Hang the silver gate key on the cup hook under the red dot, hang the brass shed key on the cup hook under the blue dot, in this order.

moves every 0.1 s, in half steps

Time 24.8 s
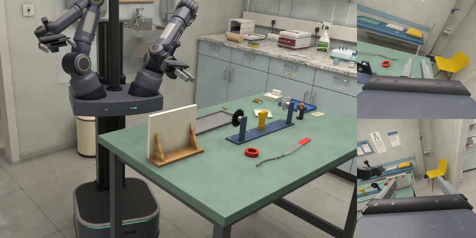C521 R378586669556507418418512445110e394542763 L517600627560525424426481435022e511544731

L582432516496496493500
L593450525502498490500
L598470534509498489500
L601490542514496489500
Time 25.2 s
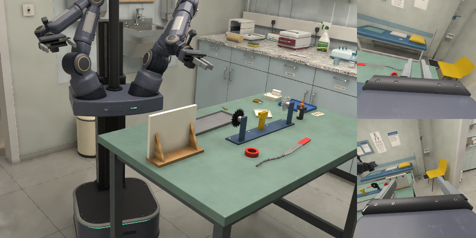C521 R378586669556507418418512445110e394542763 L537590631563521425426486434022e511540743

L595504548516496491500
L591518555520498492500
L590528563523498492500
L582536566524498494500
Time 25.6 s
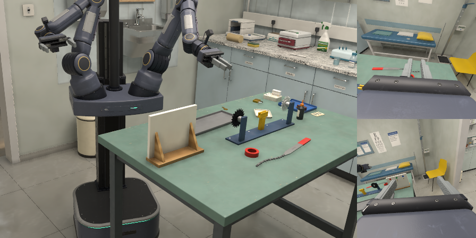C521 R378586669556507418418512445110e394542763 L556593642566527430427501431022e511539752

L576542568524498496500
L570546571524498496500
L566550575526498498500
L559552579525500501500
